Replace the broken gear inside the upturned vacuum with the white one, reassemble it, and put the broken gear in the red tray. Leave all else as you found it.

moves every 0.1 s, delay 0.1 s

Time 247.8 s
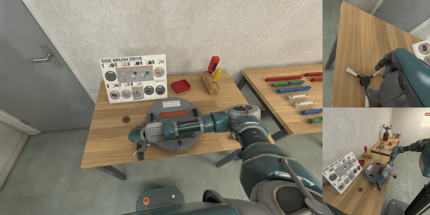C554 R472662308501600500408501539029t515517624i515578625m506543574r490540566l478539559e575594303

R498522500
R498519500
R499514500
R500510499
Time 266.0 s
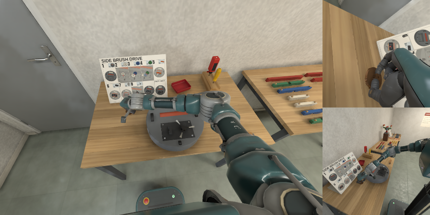C554 R457656358504598518416494553004t518533606i518559608m506545565r490543557l479541552e550588314

R541467515t501503498i501496498l500501499e537472503
R543474516t500504498i501495498e535474500
R546483518t500504497i501494497m500500499r500501499e535479496
R549491519t499502498i500496498e534486492
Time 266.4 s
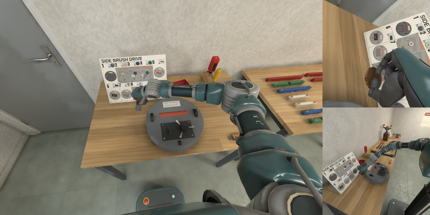C554 R475644365504598518415494553003t518533606i519559608m506545564r490542556l478542551e566577315

R551496519500499500500t499500499i500498499e531487491
R551497520m500500501r500499501l500499501
R551497520m500499502r500499502
R551497519t500502500i500496499l501499502
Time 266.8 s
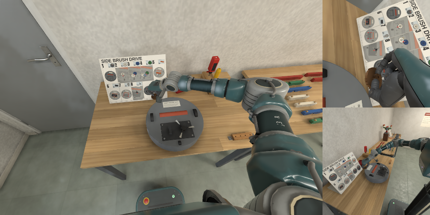C554 R497642374504598518415494552004t517533606i518559608m506545563r490543557l478542551e580571310

R551496520
R552496520
R552496519
R551497519t501503498i501497498m500500501e513501490
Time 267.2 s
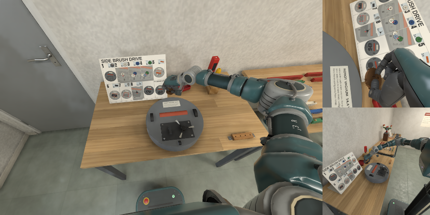C554 R520641383504598517415494552003t517533607i518558608m506544565r490542558l479541553e590569305

R545497517e509502492
R535496513e505503495
R521497507500499499500
R508497502
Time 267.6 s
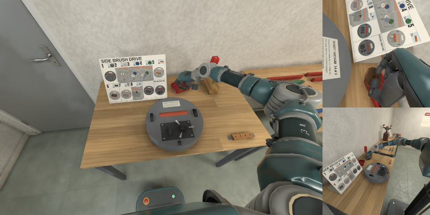C554 R537640389503598517415494552003t518533606i519558608m506544566r490542558l479541553e594569301

hold
hold
hold
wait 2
B506499499
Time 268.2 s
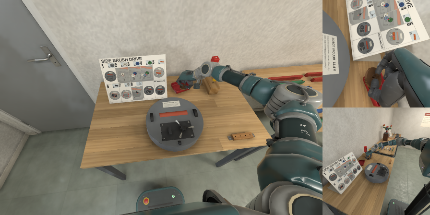C554 R539639390504598517414494551003t518533606i519558608m506544566r490542558l479541553e594569301

B515498499
B526497498
B534496497
B541495496
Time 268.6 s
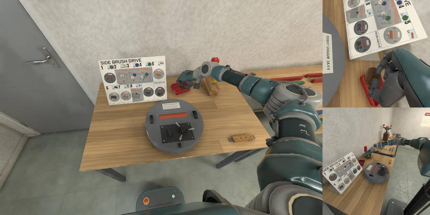C554 R539639391504598518414494551003t518533606i519558608m506544566r490542558l479541553e594570303

B545495496
B545495495
B542495495
B537495496
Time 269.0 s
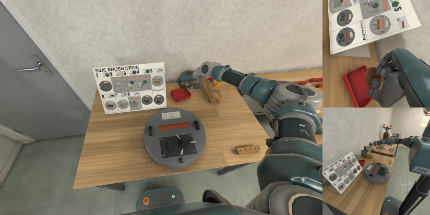C554 R539640390504598517414494551003t518533606i519558608m506544566r490542558l479541553e594569301

B530496498
B520497498
B510499499
R499498497501500500500
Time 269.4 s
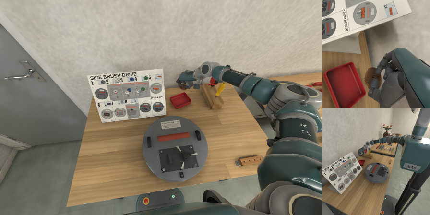C554 R539640389504598517414494551003t518533606i519558608m506544566r490542558l479541553e595569300

hold
hold
hold
hold
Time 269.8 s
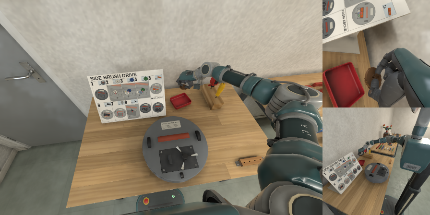C554 R539639390504598518414494551003t518533606i519558608m506544566r490542558l479541553e595569301

hold
hold
R498513498
R497529499
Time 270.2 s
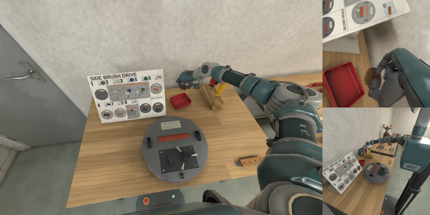C554 R539640390504598518414494551003t518533606i519558608m506544566r490542558l479541553e594569301

R496542499t499503498i500496498
R497546500t499502499
R497547499
R497544499t500503498e478527502
